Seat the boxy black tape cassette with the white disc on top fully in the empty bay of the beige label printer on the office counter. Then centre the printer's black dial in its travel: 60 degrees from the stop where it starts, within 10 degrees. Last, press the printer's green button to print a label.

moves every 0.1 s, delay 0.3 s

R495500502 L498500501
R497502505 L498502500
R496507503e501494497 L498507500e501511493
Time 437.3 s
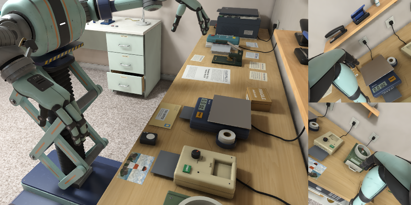C532 R453586356500600500593500464096t515488623i521606624m504606625r487607622e354573364 L538560474500600500406500534096t515512623i521394624m504394625r487393622e499544558

R496515502500499499500e501503498 L498514501e501518493
R496522502e501508498 L498521500e501523494
R496522501e501507498 L499521500e501523494
R496521501e501505497 L499519501e501522494
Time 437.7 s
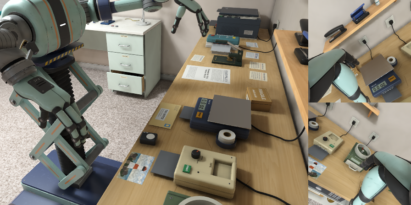C532 R453588357501600501593500464096t515488623i521606624m504606625r487607622e354574364 L538563474500600500406500534096t515512623i521394624m504394625r487393622e499545558

R496518502e501503497 L498516501e500521494
R496519502e502505497 L498518501e501523494
R496516502e502502497 L498516500e501520493
R496516501e502501497 L499515500e501518494
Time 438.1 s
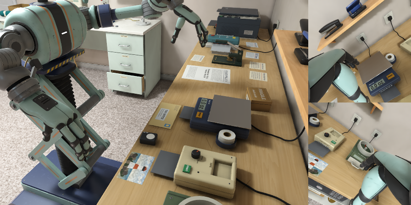C532 R453598357501600501594499465096t515488623i521606624m504606625r487607622e353584364 L538572473500600500406500534096t515512623i521394624m504394625r487393622e499554558

R496515501e502501497 L498514500e500518494
R496516502e502502496 L498515501e500520494
R496519502e502505497 L498518501e501523494
R497518502e502503497 L499517500e501521494
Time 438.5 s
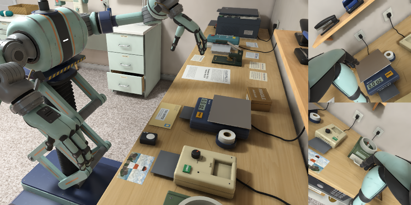C532 R453606357501600501594499465096t515488623i521606624m504606625r487607622e353592364 L538580473500600500406500534096t515512623i521394624m504394625r487393622e499562558

R497513502e502498496 L499512500e500517493
R496506501 L498506501e500512493
Le501508492
L498497500
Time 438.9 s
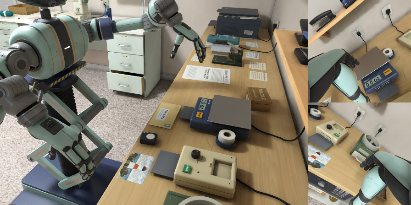C532 R453613357501600501594499465096t515488623i521606624m504606625r487607622e353600364 L538587473500600500406500534096t515512623i521394624m504394625r487393622e499570558

hold
hold
R499502507500495500500t500501500i500499500m500499500r500499500
R503503513500490500500t500504501i500496501m500495500r500496500e503482496
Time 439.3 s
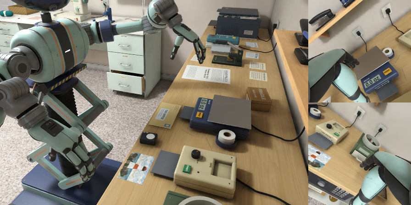C532 R453614357501600500594499465096t515488623i521606624m504606625r487607622e354601364 L538588473500600500406500534096t515512623i521394624m504394625r487393622e499572558

R505504517500486499500t500507501i500493501m500492500r500492500e508492497
R507505520501483499500t500508501i500492501m500490500r500490500e513497497
R511507524501482499500t500507500m500490500r500490500e517495496
R514507527501483499500t500505500i500495500m500495500r500495500e526509497
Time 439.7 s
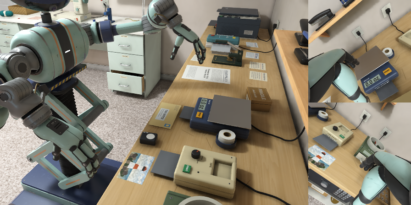C532 R456615360501600501597499474096t515490624i521603625m504604625r488604622e354600363 L538588473500600500406500534096t515512623i521394624m504394625r487393622e499573558

R517505530500482498500t500505500i500496500m500496500r500496500
R519505531500481498500i500496500
R519506530501482498500t500508501m500497500
R518506530501482498500t500501500i500499500m500499500
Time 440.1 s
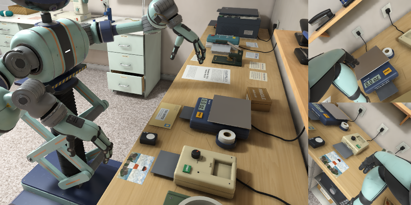C532 R463617371501600502600499501080t515499624i521594626m504593625r488594622e358598362 L538588474500600500406500534096t515512623i521394624m504394625r487393622e499573558

R517506530501482499500
R517506530501482499500
R518507530501482499500
R518507529501483499500
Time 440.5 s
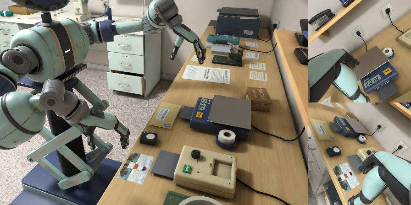C532 R472620385503600503595496529072t515504625i521592626m504591625r488592622e373609363 L538588473500600500406500534096t515512623i521394624m504394625r487393622e499573558

R518507529501483499500
R517508530501482498500
R517508530500482498500
R518509529500482499500
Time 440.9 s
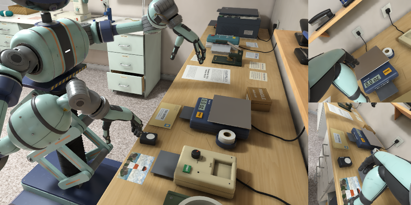C532 R481623398503600505584495554075t515502624i521592626m504591625r488592622e388616366 L538588473500600500406500534096t515512623i521394624m504394625r487393622e499573558

R518509529501482499500
R517510528501482499500
R516511527501483499500
R515512526500483499500
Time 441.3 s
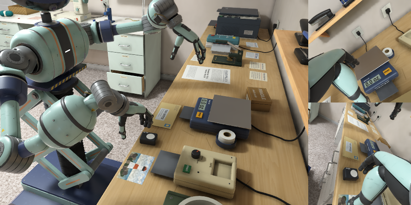C532 R489627411503600506565493576075t515502624i521592626m504591625r488592622e403620372 L538588473500600500406500534096t515512623i521394624m504394625r487393622e499573558

R512513522500482498500
R509512517501483498500
R506510511501486499500
R503507507500490499500
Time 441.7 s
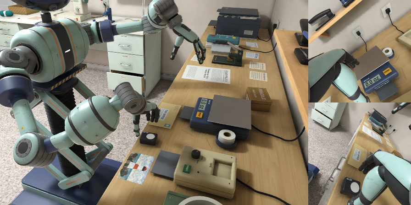C532 R497632422502600508542492590075t515502624i521592626m504591625r488592622e416623380 L538588473500600500406500534096t515512623i521394624m504394625r487393622e499573558

R501503504500495500500
hold
hold
hold
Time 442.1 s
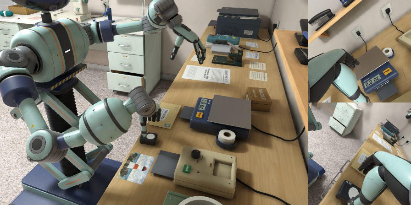C532 R500637427502600509524491597075t515502624i521592626m504591625r488592622e422623385 L538588473500600500406500534096t515512623i521394624m504394625r487393622e499573558

hold
hold
R498498500
R497498500
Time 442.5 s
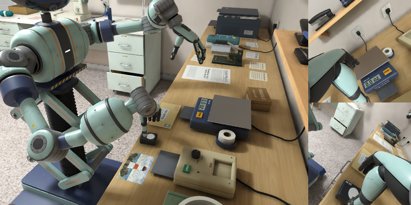C532 R500637427502600509524491597075t515502624i521592626m504591625r488592622e423623385 L538588473500600500406500534096t515512623i521394624m504394625r487393622e499573558

hold
hold
hold
R498507499t500504500i500498500m500496500r500497500
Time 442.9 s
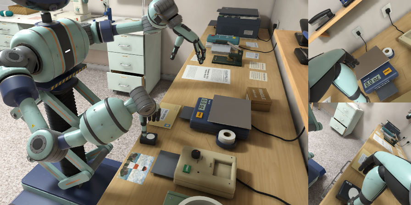C532 R500636427502600509524491597075t515502624i521592626m504591625r488592622e423623385 L538588473500600500406500534096t515512623i521394624m504394625r487393622e499573558

R497514498t500505500i500496500m500495500r500495500
R497518498t500505500m500495500r500495500
R497519499500500499500t500505500i500496500m500495500r500495500
R497516500t500505500i500496500m500495500r500495500
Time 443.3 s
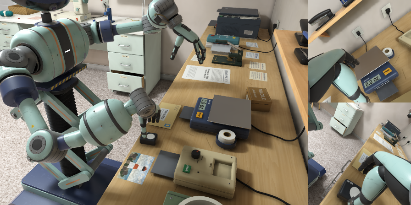C532 R499639426502600509524491597072t515503624i521591626m504590625r488591622e422624385 L538588474500600500406500534096t515512623i521394624m504394625r487393622e499573558

R498510500t500505500i500496500m500495500r500495500
R499505501t500505500i500496500m500495500r500495500
R499502501t500504500i500496500m500495500r500495500
Rt500504500i500496500m500495500r500495500
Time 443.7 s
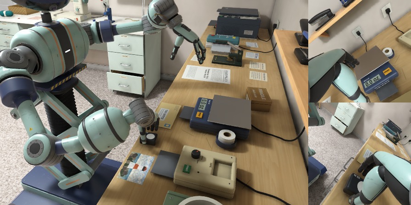C532 R499646426502600509524491597060t515509624i521586626m504583625r488584622e419628385 L538588473500600500406500534096t515512623i521394624m504394625r487393622e499573558

Rt500504500i500495500m500495500r500495500
Rt500504500i500495500m500495500r500495500
Rt500504500i500495500m500495500r500495500
Rt500499500i500495500m500500499r500495500
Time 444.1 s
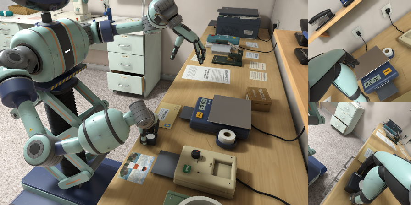C532 R499648426502600509524491597050t515514624i521581626m504577625r488578622e419628385 L538588473500600500406500534096t515512623i521394624m504394625r487393622e499573558

Ri500495500m500501500r500501500
Ri500494500r500501500
Rt500510499i500496499m500497500r500499500
R499498500500501500500t501525495i500490497m500492498r500497499
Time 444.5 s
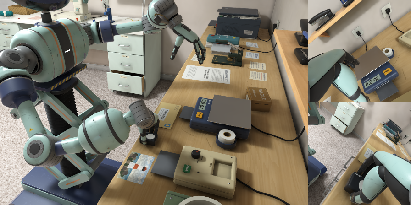C532 R499648426502600509524491597046t516514625i521575626m504575625r488574622e419628385 L538588473500600500406500534096t515512623i521394624m504394625r487393622e499573558

R500493500500502500500t503539489i500483495m500488497r500495499
R500485499500503500500t503539488i499479494r500494499
R501478499500509499500t503539488i499477494m500487497
R502473498500516499500
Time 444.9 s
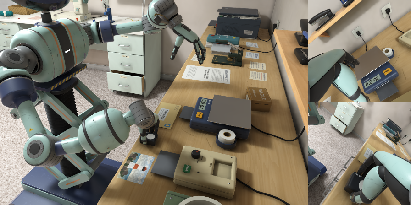C532 R499647426502600509525491596043t516516624i521574625m504574625r488574622e419628385 L538588473500600500406500534096t515512623i521394624m504394625r487393622e499573558

R505468495500518500500r501494499
R510466491500519500500
R517470487500519499500
R522477483500518499500
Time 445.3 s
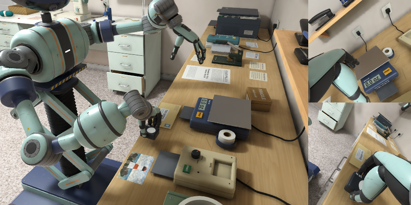C532 R500637425504600508541491591042t517516624i520573625m503573625r487573622e418626383 L538588473500600500406500534096t515512623i521394624m504394625r487393622e499573558

R525485481500518499500
R527492479500518499500
R528496478500518499500t501540487m501489496
R528498478500519499500
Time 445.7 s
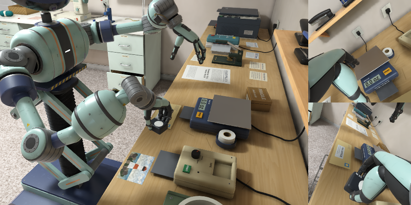C532 R509626418507600507565490576042t517516624i520573625m503573625r488572622e421620382 L538588473500600500406500534096t515512623i521394624m504394625r487393622e499573558

R528498478500519499500
R529498478500518499500
R529497478499518499500
R528498479499519499500
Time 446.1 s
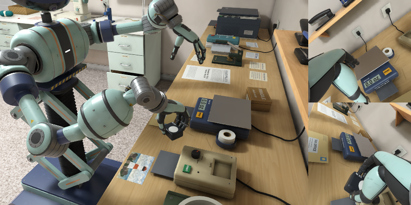C532 R522624408509599505583489554042t517516624i520573625m504573625r488572622e425616383 L538588473500600500406500534096t515512623i521394624m504394625r487393622e499573558

R527498478500519499500
R528498478500518499500
R528499478499518499500t500540487
R527501480499519499500
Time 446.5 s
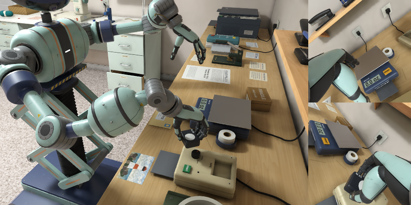C532 R536624398511599503595489529042t517516624i520573625m504573625r488572622e431611386 L538588473500600500406500534096t515512623i521394624m504394625r487393622e499573558

R525504481500519500500
R523507482500518500500
R517511486499518499500
R511513490499518499500
